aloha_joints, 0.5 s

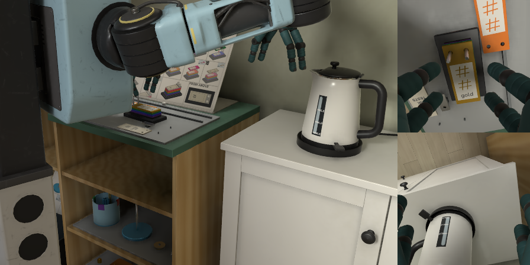R joints 111 36 -95 86 -74 98 141, 507 -161 260, 0 0 -100, 0 100 0, 112, tips 19 -66 131, 19 66 131, -19 66 131, -19 -66 131. L joints 107 74 -114 118 -90 80 44, 415 308 101, 2 -1 -100, 100 2 2, 47, tips 19 32 131, 19 -31 131, -19 -31 131, -19 31 131. Torso joints 661. Base. Camera -339 -850 463, 62 71 -35, 76 -65 2
[1.868, 1.296, -1.983, 2.062, -1.568, 1.404, 0.769, 0.42, 0.019, 0.032, 0.131, 0.019, -0.031, 0.131, -0.019, -0.031, 0.131, -0.019, 0.031, 0.131, 1.933, 0.632, -1.661, 1.506, -1.287, 1.714, 2.453, 1.00, 0.019, -0.066, 0.131, 0.019, 0.066, 0.131, -0.019, 0.066, 0.131, -0.019, -0.066, 0.131, 0.661, 0.000, 0.000, 0.000]

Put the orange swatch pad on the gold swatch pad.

[1.888, 1.343, -2.004, 2.051, -1.627, 1.389, -0.095, 0.42, 0.019, 0.032, 0.131, 0.019, -0.031, 0.131, -0.019, -0.032, 0.131, -0.019, 0.031, 0.131, 1.932, 0.633, -1.662, 1.508, -1.288, 1.711, 2.453, 1.00, 0.019, -0.066, 0.131, 0.019, 0.066, 0.131, -0.019, 0.066, 0.131, -0.019, -0.066, 0.131, 0.662, 0.000, 0.000, 0.000]
